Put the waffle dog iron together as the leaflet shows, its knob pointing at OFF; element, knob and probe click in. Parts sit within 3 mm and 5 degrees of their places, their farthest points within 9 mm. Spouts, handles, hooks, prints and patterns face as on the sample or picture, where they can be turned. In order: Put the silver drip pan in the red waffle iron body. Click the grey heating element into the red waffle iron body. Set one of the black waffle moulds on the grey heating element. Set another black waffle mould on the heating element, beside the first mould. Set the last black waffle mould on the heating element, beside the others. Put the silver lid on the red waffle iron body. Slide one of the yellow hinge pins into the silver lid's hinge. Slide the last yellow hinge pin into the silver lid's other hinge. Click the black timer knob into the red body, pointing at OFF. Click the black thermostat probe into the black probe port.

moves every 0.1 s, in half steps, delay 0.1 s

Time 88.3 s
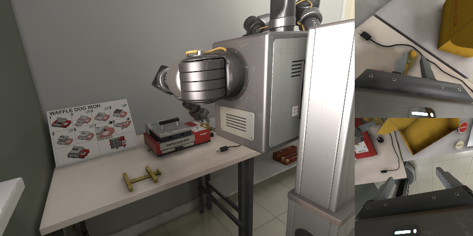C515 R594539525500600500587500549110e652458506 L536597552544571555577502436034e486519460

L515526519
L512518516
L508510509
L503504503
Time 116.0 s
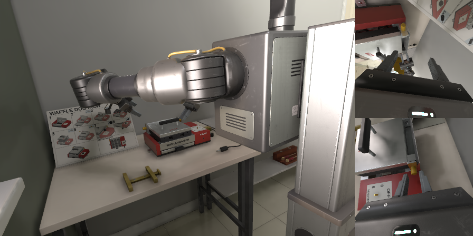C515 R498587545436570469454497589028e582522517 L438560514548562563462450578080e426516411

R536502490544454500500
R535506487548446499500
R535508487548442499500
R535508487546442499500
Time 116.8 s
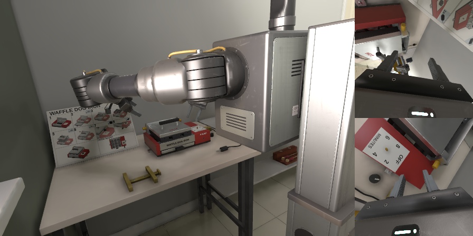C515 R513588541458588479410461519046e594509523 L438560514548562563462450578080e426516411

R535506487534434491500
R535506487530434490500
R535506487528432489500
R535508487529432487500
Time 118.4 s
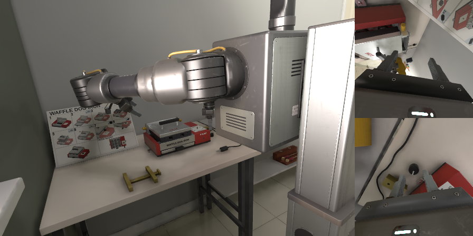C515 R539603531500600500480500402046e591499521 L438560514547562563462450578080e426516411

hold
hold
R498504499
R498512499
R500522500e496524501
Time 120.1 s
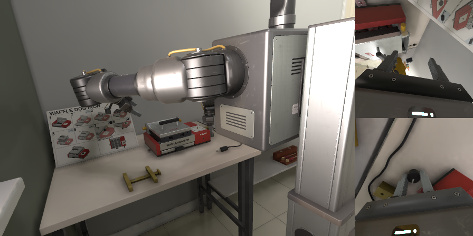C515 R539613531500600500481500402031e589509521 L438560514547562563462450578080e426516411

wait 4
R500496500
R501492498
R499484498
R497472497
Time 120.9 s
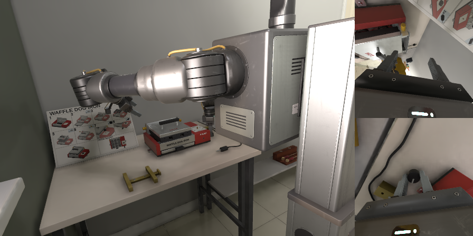C515 R539612531500600500481500402031e590508521 L438560514547562563462450578080e426516411

R489450495
R482430491
R471420483501504498500
R465422477499512498500
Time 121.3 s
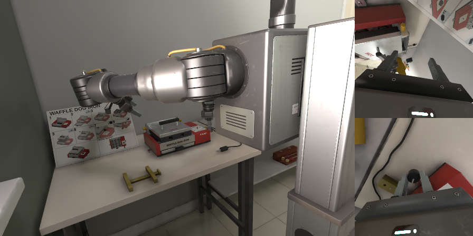C515 R537603530500600500481500402031e590502521 L438560514547562563462450578080e426516411

R452436472500524500500
R441454466500536500500
R436476463500546500500
R439492466500546500500
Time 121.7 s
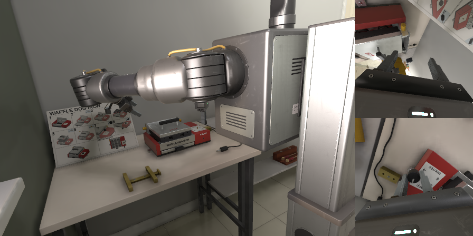C515 R527589524500600500465500406031e583495517 L438560514547562563462450578080e426516411

R461506476500532500500
R482512489
R496512499500504500500
R500508500
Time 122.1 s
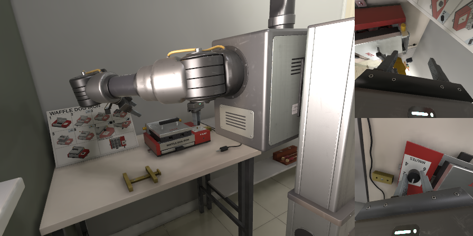C515 R518589519501600500444500417031e575498513 L438560514548562563462450578080e426516411

hold
hold
hold
R502500501
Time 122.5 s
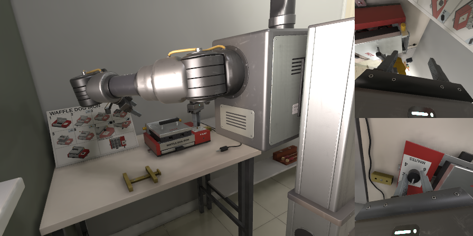C515 R518590519501600500444500417031e574498513 L438560514547562563462450578080e426516411

hold
hold
R500502500502500501500
R498506499
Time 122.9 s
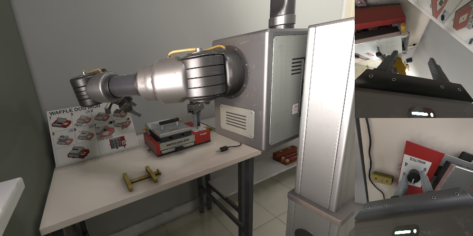C515 R518590519501600500444500417031e575498513 L438560514547562563462450578080e426516411

R500510500501500502500
R500512500
R500512500
R500510500
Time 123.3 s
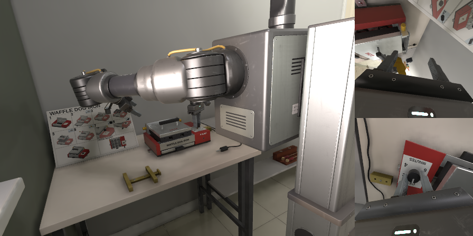C515 R518592519500600501444500417031e575500513 L438560514548562563462450578080e426516411

R500510500
R501510498
R501512498
R502512501
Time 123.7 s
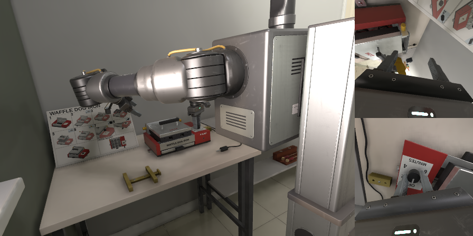C515 R518594519499600501444500417031e575501513 L438560514547562563462450578080e426516411

R502516501
R502520501
hold
hold
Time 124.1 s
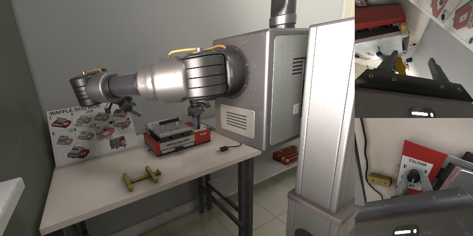C515 R518595519499600501444500417031e575502513 L438559514547562563462450578080e426516411

R502528501
R502534501
R502540501
R501544498
R502544499
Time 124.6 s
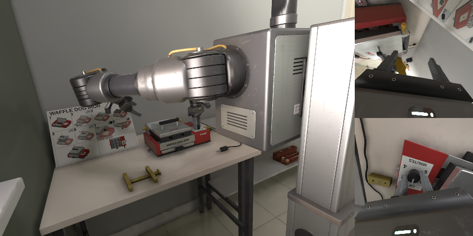C515 R518595519499600501444500417031e575502513 L439559513547562563462450578080e426516411

R501540498
hold
hold
R502522499
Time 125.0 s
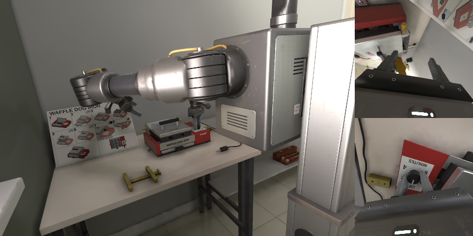C515 R518596519498600501443500418031e575503513 L439559513547562563462450578080e426516411

R502508499
R502502499
R501498498499500498500
hold
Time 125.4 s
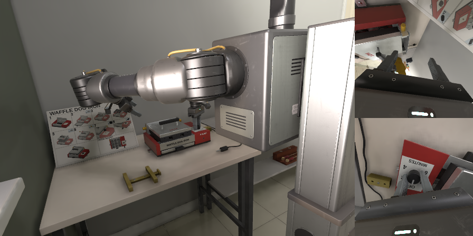C515 R518596519499600501443500418031e575502514 L438560514547562563462450578080e426516411

hold
hold
R501498498501500498513
hold
hold
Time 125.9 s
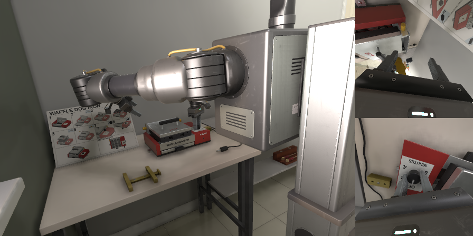C515 R518596519499600501443500418035e575502513 L438560514547562563462450578080e426516411

hold
hold
hold
R502494501
R500486500500500500504
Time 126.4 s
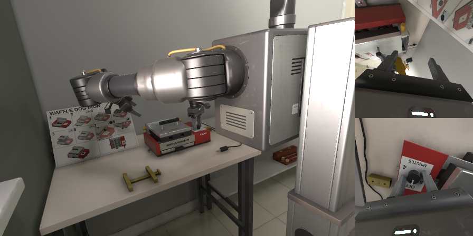C515 R518596519500600501443501418044e574502513 L438560514547562563462450578080e426516411

R501474498
R504466495500498500500
R515464484500492500500
R526472468500484500500e528470510
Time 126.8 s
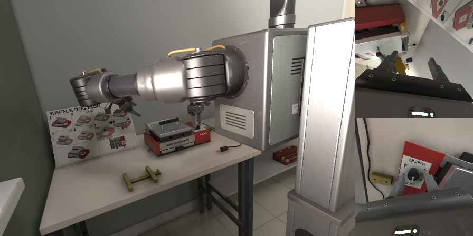C515 R518591519500600501444501417048e575499513 L438560514548562563462450578080e426516411

R541494445498466499500e535478514
R552514428498448499500e537490517
R559524417499436502500e533496516
R563528412499432502500e527502514
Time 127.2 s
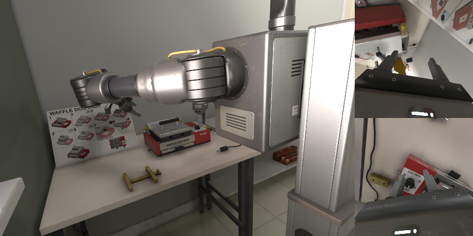C515 R526589508499600501465500406048e582494516 L438560514548562563462450578080e426516411

R563528412498432499500e514506508
R562530414498434499500e503510503
R557530417498436501500
R550528427498444501500
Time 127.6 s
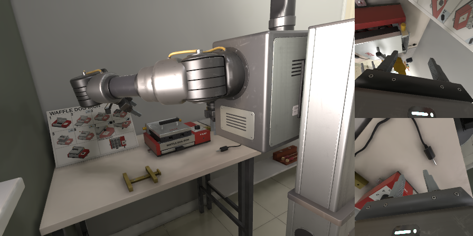C515 R539595490498600500514500401048e585495518 L438560514548562563462450578080e426516411

R535528450500462500500
R517524476500482500500
R507518492
R502512499498498499500
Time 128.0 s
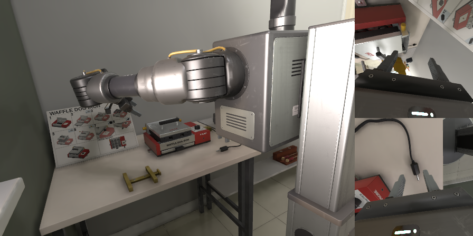C515 R546600479498600500541501409048e583499518 L438559514547562563462450578080e426516411

R500506500
R500502500
hold
hold
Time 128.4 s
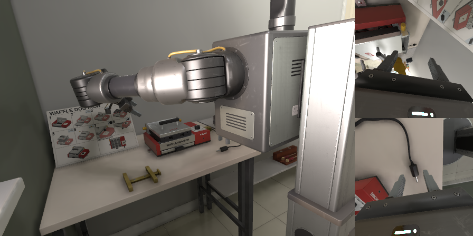C515 R547602478498600499542500409048e583501518 L438560514547562563462450578080e426516411

R500506500
R500512500
R500524500
R500534500500502500500
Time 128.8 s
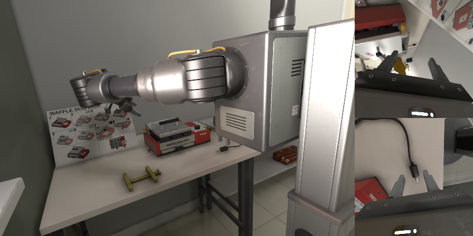C515 R547603478498600499542500409048e583502518 L438560514547562563462450578080e426516411

R498540499
R498538499502502501500
R498530499
R501518498
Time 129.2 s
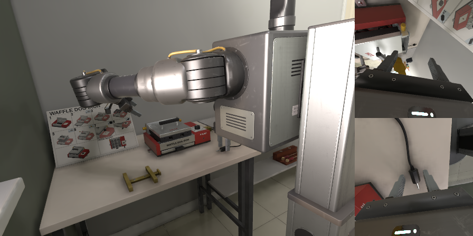C515 R546612479498600499541500409048e582509518 L438560514547562563462450578080e426516411

R501508498
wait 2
R500500500500500500460
R500500500500500500460
R500500500500500500460
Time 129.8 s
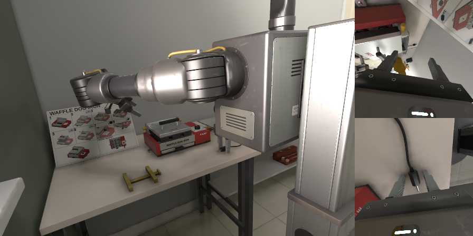C515 R546614478498600499541500409048e582511518 L438560514547562563462450578080e426516411

R500498500500500500460
R500498500500500500469
hold
R500500500
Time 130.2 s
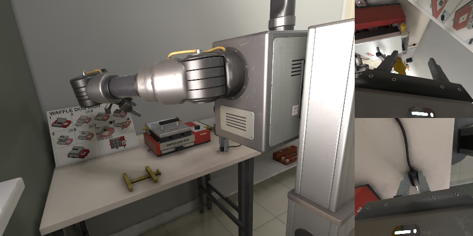C515 R546613478498600499541500409022e582511518 L438560514547562563462450578080e426516411

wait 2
R500496500
R500492500
R499482502
R498476501500502500500
